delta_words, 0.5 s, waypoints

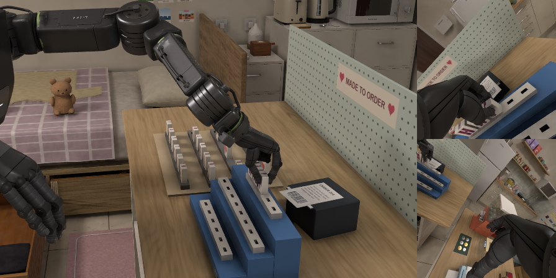R -216 324 530, 0 100 0, 99 0 -10, 81, tips 13 -10 103, 18 89 104, 3 90 105, -11 90 102, -24 88 86. L 117 489 978, 9 100 3, -96 10 -25, 7, tips 11 -27 104, 20 -46 106, 5 -48 105, -9 -36 47, -19 -35 43. Base. Camera 627, 0 38 92, 100 -1 0

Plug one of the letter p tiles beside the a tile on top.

R left 1 L away 1 tipaway 0 open 6t500504500i500496499m500497500r501501500l501500500 B500500500
